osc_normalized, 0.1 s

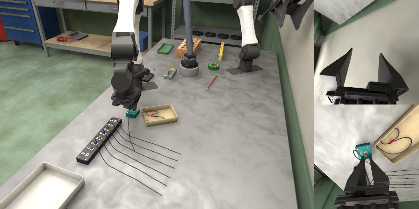R 262 -366 39, 2 -2 -100, 65 76 0, 15. L 298 244 297, 82 -18 -54, 10 98 -18, 75. Camera 980 -538 542, -78 29 -56, 34 94 1

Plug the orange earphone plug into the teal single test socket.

[0.013, -0.015, 0.017, 0.000, 0.000, 0.000, 0.60, 0.000, 0.000, 0.000, 0.000, 0.000, 0.000, -1.00]
